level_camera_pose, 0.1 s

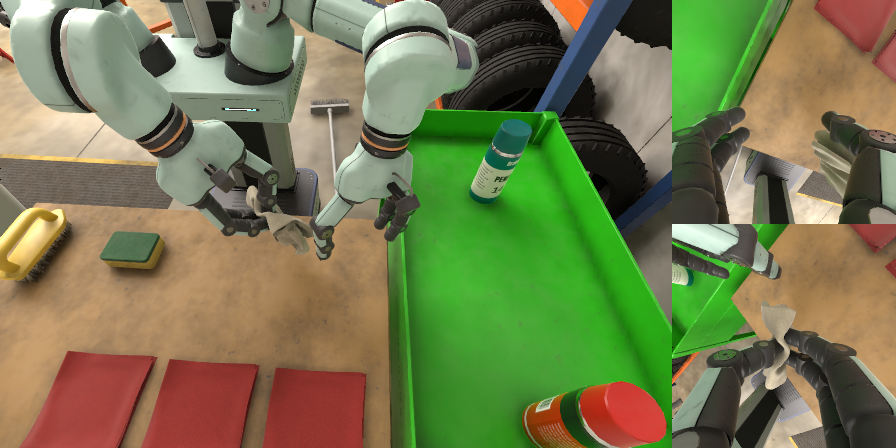R -128 400 324, 37 92 11, -69 35 -63, 0, tips 0 -11 176, 15 7 178, -15 7 178. L 27 438 302, -15 98 -10, -85 -18 -49, 100, tips 0 62 177, 15 -60 178, -15 -60 178. Camera 1345, -2 80 60, 100 2 0
R468600331537592511431535437000t500500500i500500500m500500500 L507609325485598490415482451100t500500500i500500500m500500500

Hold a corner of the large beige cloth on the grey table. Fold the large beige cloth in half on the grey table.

R469601333540590520428544447000t500527485i500479489m500478489
